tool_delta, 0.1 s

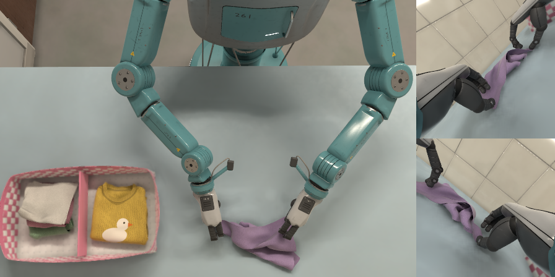R 24 1244 40, 17 91 -38, 8 -39 -92, 23, tips 16 31 123, 21 69 125, 4 70 125. L 221 1242 44, -22 92 -32, 39 39 84, 24, tips 15 -30 123, 21 -69 125, 4 -70 125. Base. Camera 2042, 0 97 23, 100 0 0

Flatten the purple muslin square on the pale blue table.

R498488505502500499520t497479503i500499500m500500500 L500512505499500500517t500518502i500500500m500500500 B500500500
